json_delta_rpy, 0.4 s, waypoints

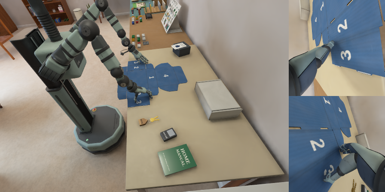R 516 -225 788, 2 -18 -98, 95 32 -4, 81, tips 9 -10 102, 16 95 100, 3 95 101, -11 96 99. L 510 255 785, 10 42 -90, -76 61 20, 26, tips 47 -87 63, 21 -121 80, 4 -130 84, -15 -122 82. Base. Camera 549 -844 1462, -2 69 -72, 99 -7 -9

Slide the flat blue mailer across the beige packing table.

{"right": {"position": {"x": -25.5, "y": 0.8, "z": -7.2}, "rotation": {"roll": 0.1, "pitch": 1.3, "yaw": 0.8}, "grip": 0.96, "thumb": {"thumb_x": 3.5, "thumb_y": 0.8, "thumb_z": 0.5}, "index": {"index_x": 1.5, "index_y": -4.8, "index_z": 2.6}, "middle": {"middle_x": 0.4, "middle_y": -2.2, "middle_z": 0.7}, "ring": {"ring_x": 0.0, "ring_y": -6.0, "ring_z": 3.0}}, "left": {"position": {"x": -24.7, "y": 1.3, "z": -3.9}, "rotation": {"roll": 0.7, "pitch": 1.5, "yaw": 0.5}, "grip": 0.30, "thumb": {"thumb_x": 0.1, "thumb_y": 0.0, "thumb_z": 0.0}, "index": {"index_x": 8.2, "index_y": 2.5, "index_z": 3.4}, "middle": {"middle_x": 2.6, "middle_y": 3.0, "middle_z": 3.7}, "ring": {"ring_x": -0.1, "ring_y": -0.1, "ring_z": -0.1}}, "base": {"forward": -0.1, "left": -0.4, "turn_left": 0.0}}
